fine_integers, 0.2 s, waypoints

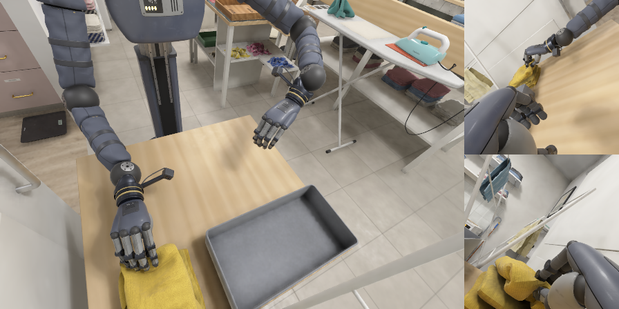R 701 -215 874, 83 -3 -56, 56 -2 83, 0, tips 12 39 123, 22 53 126, 3 52 128, -13 48 122, -27 49 109. L 512 174 922, 9 -24 -97, -33 91 -26, 39, tips 15 -20 124, 21 -73 125, 4 -74 125, -13 -74 121, -28 -76 109. Base. Camera 849 -160 1389, -52 36 -77, 44 89 12
70120,-21482,87427,16535,16039,8500,0,1224,3927,12334,2158,5252,12632,293,5187,12767,-1297,4794,12234,-2706,4866,10931,51155,17450,92229,-5344,30213,-3956,3880,1477,-1988,12409,2083,-7343,12515,433,-7393,12524,-1269,-7365,12131,-2795,-7605,10892,0,0,0

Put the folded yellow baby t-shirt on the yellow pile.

70124,-21481,87433,16475,16093,8549,15,1924,7127,10734,1908,3151,11632,518,3963,11989,-1287,5052,12215,-2856,5216,10981,51163,17494,92235,-5387,30208,-3950,3910,1498,-1963,12418,2087,-7363,12510,423,-7400,12532,-1272,-7369,12127,-2788,-7611,10889,1,0,-1
